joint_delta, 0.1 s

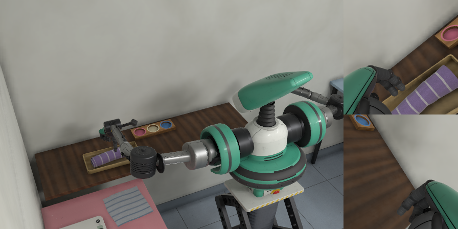R joints 56 72 -51 118 72 -59 12, 486 -229 139, 1 0 -100, 86 52 1, 18, tips 15 24 125, 15 70 126, 7 43 74, -10 40 66, -21 39 60. L joints 31 100 -36 97 98 -41 0, 473 520 148, 0 0 -100, -100 2 0, 62, tips 15 -8 124, 24 -85 125, 6 -85 125, -10 -40 66, -21 -39 59. Torso joints 267. Base. Camera -933 825 1403, 73 -32 -61, -39 -92 0

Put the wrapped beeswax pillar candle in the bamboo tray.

done
